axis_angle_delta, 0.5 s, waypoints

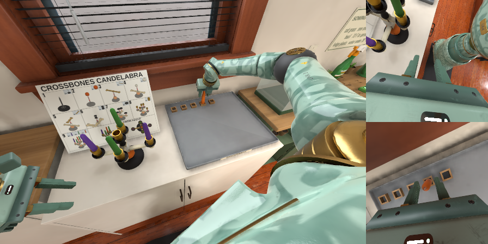R 599 -528 81, 34 -18 -92, -48 -88 -1, 38. L 403 133 173, -14 -55 -82, -97 25 0, 40. Base. Head -37 48. Camera 155 -47 550, 54 -40 -74, -60 -80 0

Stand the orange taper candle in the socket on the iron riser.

right position: 0.0 0.0 -0.6
left position: 0.0 0.0 0.0; rotation: -0.29 0.48 0.83 0.2
base: 0.0 0.0 0.0
head: 0.1 0.0
